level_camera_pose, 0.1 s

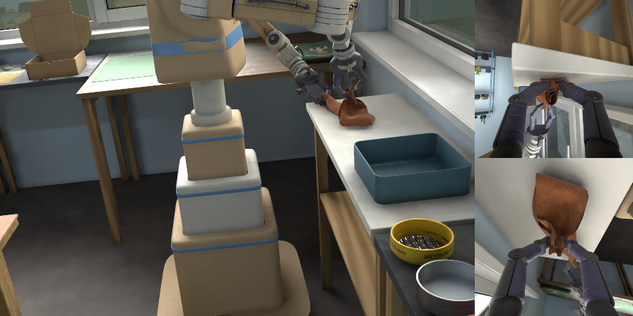R 295 507 1590, 19 92 35, -98 18 6, 4, tips 0 -9 146, 0 12 147. L 238 580 1759, 42 53 -74, 87 0 50, 2, tips 0 10 143, 0 -9 144. Base. Camera 922, -4 40 92, 99 10 0
R574627647519592535402518506004t500500500i500500500 L560645690542553426587500550002t500500500i500500500 B500500500

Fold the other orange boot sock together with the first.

R575634654519594530402520498002t500501499i500499500 L560645690542553426587500550000t500481490i500529483
